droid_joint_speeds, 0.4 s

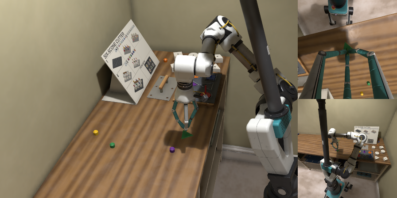R joints 145 11 -79 116 128 -90 45, 414 121 98, 0 1 -100, 46 89 1, 4, tips 0 -9 199, 8 5 199, -7 4 199. Torso joints 122. Base. Camera -119 1110 1074, 47 -66 -59, -84 -53 -7

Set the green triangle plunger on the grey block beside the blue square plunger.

[-0.11, 0.57, 0.15, 0.24, 0.07, -0.28, -0.69, 1.00, 0.000, 0.000, 0.000, 0.000, 0.000, 0.000, 0.000, 0.000, 0.000, -0.001, 0.000, 0.000, 0.000]
